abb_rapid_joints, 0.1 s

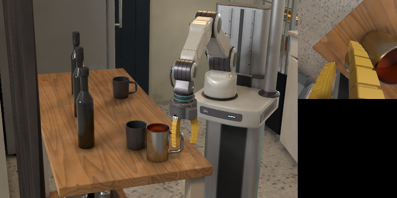R joints -9 49 70 61 -15, 578 82 67, 0 0 -100, 41 -91 0, 52. Torso joints 522. Camera 1919 725 762, -81 -47 -35, -50 86 1
MoveAbsJ [-8.9,49.4,70.3,60.5,-15.1], vmax, fine, tool0;
g_MoveTo 51.8;
Set_torso [522.2];

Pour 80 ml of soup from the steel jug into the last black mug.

g_MoveTo 52.9;
